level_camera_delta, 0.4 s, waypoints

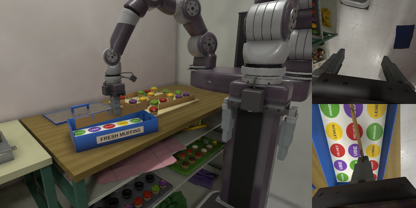R -172 253 755, 0 100 0, 66 0 -75, 2. L 192 185 346, 0 100 0, 72 0 -69, 94. Base. Camera 358, 0 28 96, 100 2 0

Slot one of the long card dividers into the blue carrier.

R496504495500500500498 L500500500 B500500500
